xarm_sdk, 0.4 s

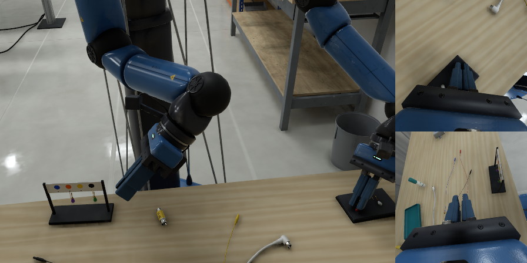R 423 -326 174, -12 -72 -68, -89 39 -24, 10. L 611 126 29, 11 -51 -85, -98 -21 0, 6. Base. Camera 895 -486 644, -67 45 -59, 56 83 -1
right.set_servo_cartesian([422.9, -326.3, 173.6, -160.4, -43.4, -127.1])
right.set_gripper_position(92)
left.set_servo_cartesian([610.8, 126.4, 28.6, 180.0, -31.7, -78.0])
left.set_gripper_position(54)
base.move(0.0, 0.0, 0.0)

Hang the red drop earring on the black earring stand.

right.set_servo_cartesian([422.8, -326.3, 173.6, -160.4, -43.4, -127.2])
left.set_servo_cartesian([613.4, 126.9, 28.7, 179.6, -31.4, -77.8])
left.set_gripper_position(72)
